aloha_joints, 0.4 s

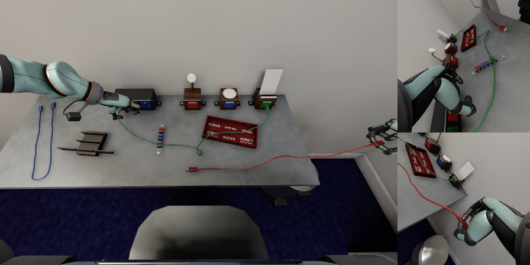R joints -7 50 49 123 -141 116 130, 332 -469 146, -1 3 -100, 96 28 0, 1, tips 16 28 89, 16 46 92, 6 38 53. L joints 117 77 -135 108 -30 27 99, 471 242 83, -1 0 -100, -35 94 0, 21, tips 13 -16 90, 14 -62 91, 5 -36 62. Torso joints 209. Base. Head 0 50. Camera 153 -1 514, 51 0 -86, 0 -100 0
[2.049, 1.339, -2.360, 1.893, -0.522, 0.466, 1.723, 0.25, 0.013, -0.016, 0.090, 0.014, -0.062, 0.091, 0.005, -0.036, 0.062, -0.124, 0.870, 0.852, 2.151, -2.460, 2.026, 2.264, 0.01, 0.016, 0.028, 0.089, 0.016, 0.046, 0.092, 0.006, 0.038, 0.053, 0.209, 0.000, 0.000, 0.000, -0.002, 0.871]

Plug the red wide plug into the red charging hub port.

[2.049, 1.338, -2.360, 1.892, -0.522, 0.467, 1.723, 0.26, 0.013, -0.016, 0.090, 0.014, -0.062, 0.091, 0.005, -0.036, 0.062, -0.157, 0.817, 0.852, 2.027, -2.481, 1.936, 2.183, 0.00, 0.019, 0.050, 0.077, 0.022, 0.024, 0.072, 0.006, 0.038, 0.053, 0.209, 0.000, 0.000, 0.000, -0.001, 0.871]
